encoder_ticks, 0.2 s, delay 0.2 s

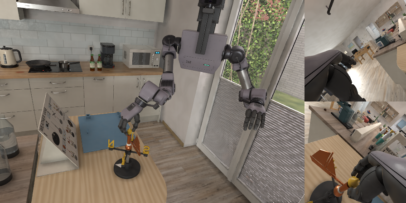R joints 40 -14 65 -35 -79 42, 671 -213 244, -1 0 -100, 80 -61 -1, 27, tips 14 26 124, 22 69 125, 5 67 125, -12 41 57, -27 39 52. L joints -8 32 133 20 -50 15, 499 313 332, 53 -9 -84, -82 16 -54, 96, tips 15 12 123, 26 -105 124, 5 -106 125, -16 -106 122, -40 -102 103. Torso joints 670. Base. Camera 1372 87 765, -87 -25 -42, -33 94 11
2508,1894,2791,1647,1147,2525,27,14,26,124,22,69,125,5,67,125,-12,41,57,-27,39,52,1957,2411,3563,2274,1478,2218,96,15,12,123,26,-105,124,5,-106,125,-16,-106,122,-40,-102,103,670,0,0,2048

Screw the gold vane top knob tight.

2492,2005,2915,2110,1142,1899,29,15,24,125,22,69,125,5,69,126,-12,40,64,-27,38,57,1957,2410,3562,2273,1478,2217,96,15,12,123,26,-105,124,5,-106,125,-16,-106,122,-40,-102,103,670,0,0,2048
